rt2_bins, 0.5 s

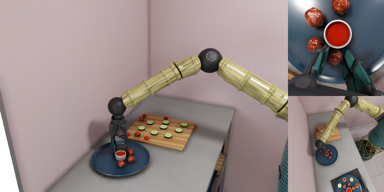R 912 -65 831, -1 -1 -100, 97 25 -1, 41. Base. Camera 384 1049 1659, 31 -86 -41, -94 -33 -1

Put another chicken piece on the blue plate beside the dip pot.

0 128 90 161 128 128 111 162 128 128 128
